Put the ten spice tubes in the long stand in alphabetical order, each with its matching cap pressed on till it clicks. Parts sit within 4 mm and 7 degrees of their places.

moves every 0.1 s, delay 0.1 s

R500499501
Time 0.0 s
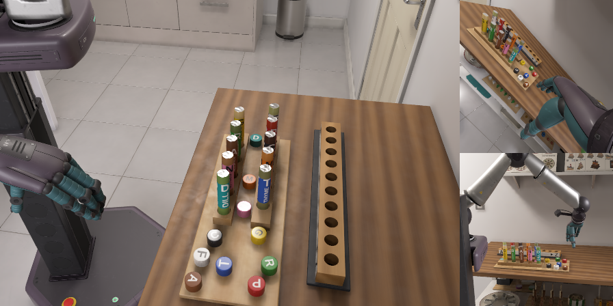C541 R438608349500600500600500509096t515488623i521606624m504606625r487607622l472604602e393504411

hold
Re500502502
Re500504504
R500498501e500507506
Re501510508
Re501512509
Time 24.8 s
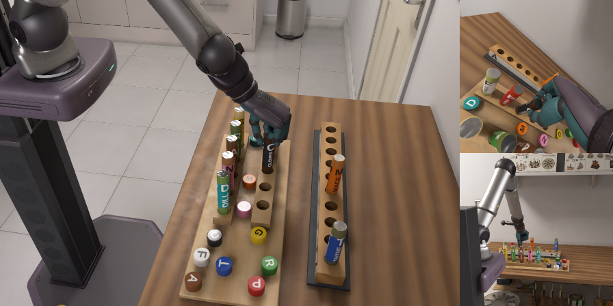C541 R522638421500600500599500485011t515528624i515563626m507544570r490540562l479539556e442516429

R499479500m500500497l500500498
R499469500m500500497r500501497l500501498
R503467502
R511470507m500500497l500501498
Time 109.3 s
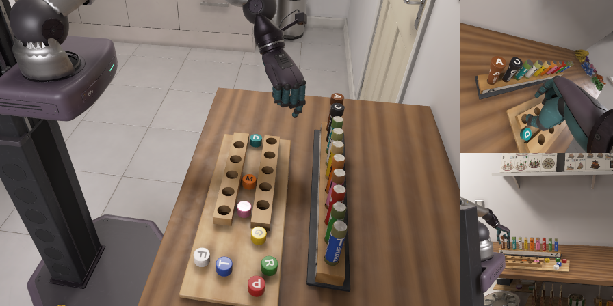C541 R534636451500600500548500412028t515517624i515576626m506543574r490540566l479539559e450547516

R469528502500524500500e495536522
R469529502500524500500
R470529502500524500500
R473529502500523501500
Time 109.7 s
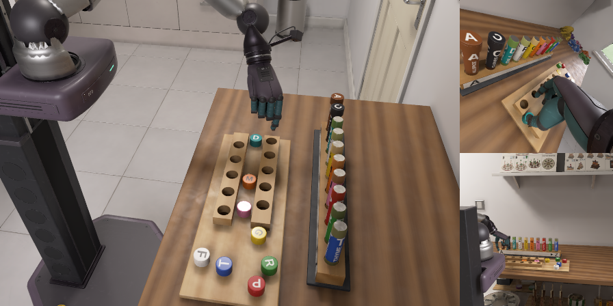C541 R524646452501600500521500402028t515517624i515576626m506543574r490540566l479539559e448558524

R478526501500520501500
R486518501500514500500
R492509500
hold
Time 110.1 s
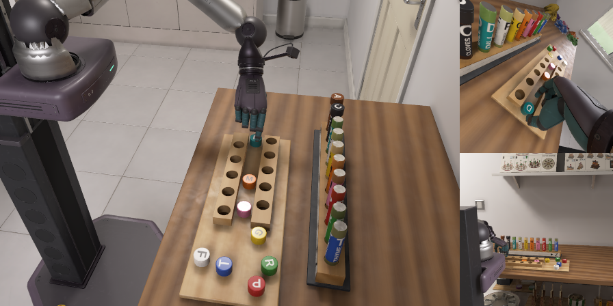C541 R517654452500600499499499400028t515517624i515576626m506543574r490540566l479539559e448567528

hold
hold
R499512500t500505500i500495500
R499523500
R499524500t500505500i500495500
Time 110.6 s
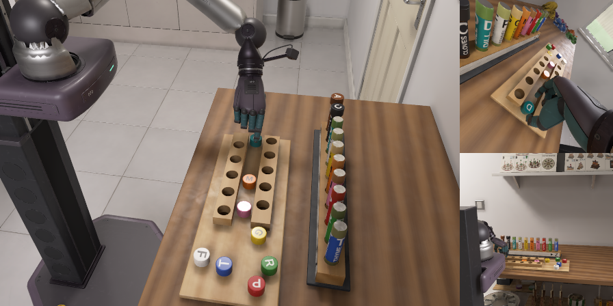C541 R517655452500600499498499400026t515518624i515575626m506543574r490540566l479539559e448568528

R499516500501500500500t500504500i500494500
Rt500504500i500494500
Rt500504500i500494500
Rt500501500
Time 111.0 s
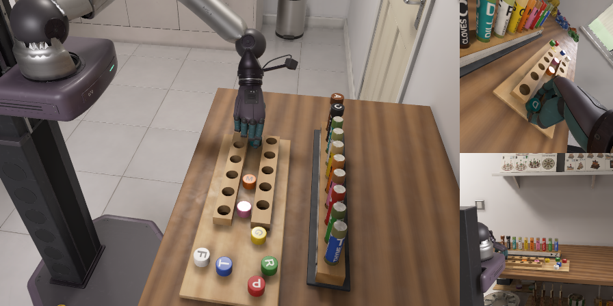C541 R517662453500600500498500400017t515523624i515568626m506543574r490540566l479539559e450572528

Rt500504499i501495499m500500499r500500499
Rm500500497r500500497l500500498
Rt500507499i500494499
Rm500500497r500500497l500500497
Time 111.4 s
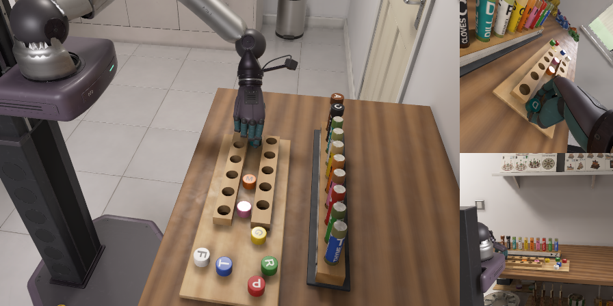C541 R517662453500600500498500400016t515524624i516566626m506544572r490540564l479539558e450572527

Rt500506499m500500497r500500497
R499493499
R499482499
R503470498500496500500r500501499l501501499e495485500
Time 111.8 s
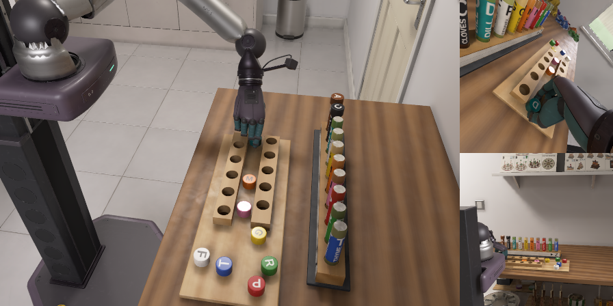C541 R517661453500600500498500400016t515524625i515566626m506544569r490540561l478539556e450571527

R510463495500489500500
R518460493500483500500
R525460490500479500500
R528461488500478500500
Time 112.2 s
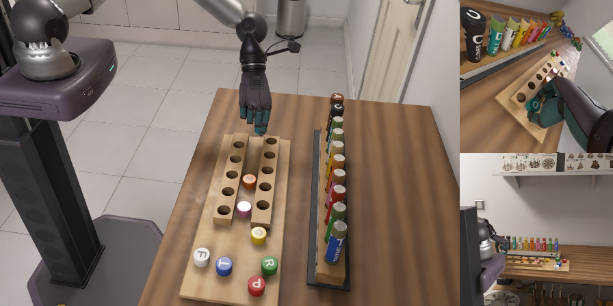C541 R521649452500600500511500401016t515524624i515566626m506544569r490541561l479540555e448564527

R530463487500478500500
R531464487500478500500
R532465487500478499500
R533465487500478499500
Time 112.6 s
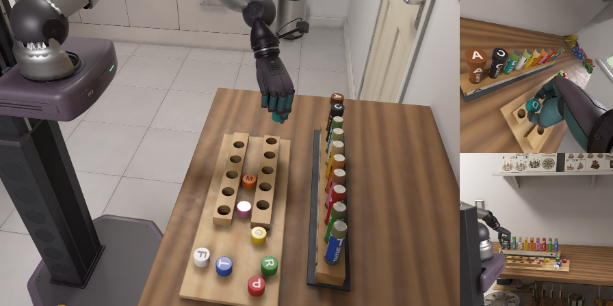C541 R531637448499600500536500407016t515524624i515566626m506544569r490541561l479540555e451553520

R535466486500477499500
R537470485500477500500
R540474484500477500500
R543482483500477500500e521484456
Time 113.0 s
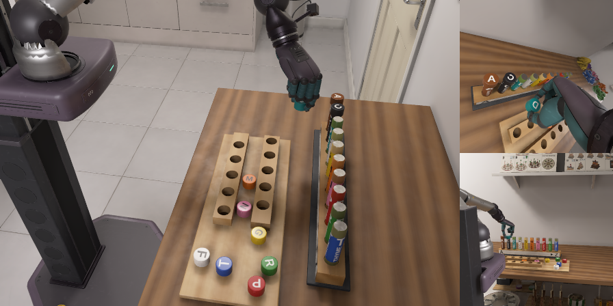C541 R543626443499600500559501419016t515524624i515566626m506544569r490541561l479540555e455542508

R545491482500477499500e524491453
R540502483500478499500e525497454
R532512486501481499500e522500458
R521514491501486499500e516502469
